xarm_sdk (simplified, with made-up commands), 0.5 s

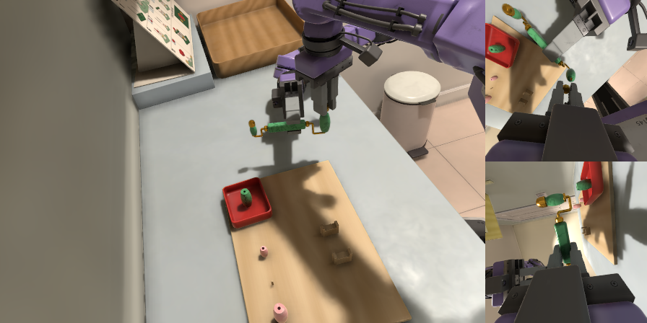R 540 51 109, -8 100 -2, 0 -2 -100, 19. L 475 63 166, -1 0 -100, -71 -70 1, 14. Base. Camera 476 623 604, 23 -67 -71, -97 -15 -18
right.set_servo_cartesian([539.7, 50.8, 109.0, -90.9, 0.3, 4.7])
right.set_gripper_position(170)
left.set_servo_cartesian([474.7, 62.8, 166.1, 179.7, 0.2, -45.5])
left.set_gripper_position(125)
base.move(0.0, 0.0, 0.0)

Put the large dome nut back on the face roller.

right.set_servo_cartesian([539.6, 51.2, 109.2, -90.9, 0.3, 4.7])
right.set_gripper_position(0)
left.set_servo_cartesian([474.6, 49.8, 170.0, 179.3, -0.3, -45.0])
left.set_gripper_position(0)
base.move(0.2, 0.0, 0.0)
